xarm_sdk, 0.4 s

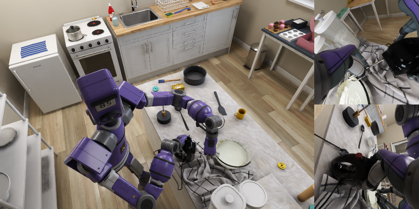R 369 172 144, 49 10 -86, -19 98 1, 76, tips 18 2 125, 20 94 127, 3 93 125, -13 92 122. L 488 170 151, -4 17 -98, -20 96 17, 1, tips 13 -38 124, 17 -52 126, 4 -55 123, -13 -54 120. Base. Camera 494 -435 1209, -29 61 -73, 93 36 -7
right.set_servo_cartesian([369.2, 171.7, 143.5, 179.5, 30.2, -169.5])
right.set_gripper_position(677)
right.move_thumb(18.3, 2.2, 124.6)
right.move_index(20.4, 94.5, 127.4)
right.move_middle(2.9, 92.8, 125.5)
right.move_ring(-12.7, 92.0, 121.5)
left.set_servo_cartesian([487.6, 170.3, 151.4, 170.0, -0.5, -168.1])
left.set_gripper_position(5)
left.move_thumb(13.5, -38.0, 123.7)
left.move_index(17.2, -51.8, 125.7)
left.move_middle(4.3, -55.4, 123.1)
left.move_ring(-12.7, -54.3, 120.3)
base.move(0.0, 0.0, 0.0)

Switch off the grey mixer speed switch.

right.set_servo_cartesian([367.4, 170.5, 140.3, 180.1, 29.9, -169.1])
right.set_gripper_position(545)
right.move_thumb(24.9, 57.3, 110.6)
right.move_index(20.4, 69.6, 128.5)
right.move_middle(4.7, 78.4, 124.3)
right.move_ring(-12.7, 92.4, 122.5)
left.set_servo_cartesian([487.1, 170.2, 154.7, 170.0, -0.5, -168.0])
left.set_gripper_position(193)
left.move_thumb(14.4, -26.5, 123.6)
left.move_index(16.9, -70.8, 123.9)
left.move_middle(4.3, -71.7, 124.1)
left.move_ring(-12.9, -67.7, 121.2)
base.move(-0.2, 0.0, 0.0)
